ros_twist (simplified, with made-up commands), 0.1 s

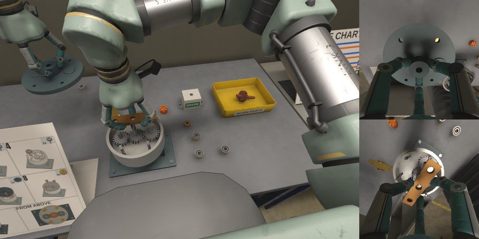R 401 56 211, 7 -1 -100, -100 0 -7, 41, tips 0 -20 147, 27 18 146, -27 19 146. L 589 276 260, 0 0 -100, 50 -87 0, 33, tips 0 25 145, 22 -12 146, -21 -12 146. Camera 102 -11 568, 60 -12 -79, -18 -98 0

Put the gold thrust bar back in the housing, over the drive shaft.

right_twist: {linear: {x: 0.000, y: 0.000, z: 0.000}, angular: {x: 0.00, y: 0.00, z: 0.00}}
right_gripper: {position: 0.026}
right_thumb: {thumb_x: 0.000, thumb_y: 0.000, thumb_z: 0.000}
right_index: {index_x: 0.000, index_y: 0.000, index_z: 0.000}
right_middle: {middle_x: 0.000, middle_y: 0.000, middle_z: 0.000}
left_twist: {linear: {x: 0.000, y: 0.000, z: 0.000}, angular: {x: 0.00, y: 0.00, z: 0.00}}
left_gripper: {position: 0.018}
left_thumb: {thumb_x: 0.000, thumb_y: 0.000, thumb_z: 0.000}
left_index: {index_x: 0.000, index_y: 0.000, index_z: 0.000}
left_middle: {middle_x: 0.000, middle_y: 0.000, middle_z: 0.000}
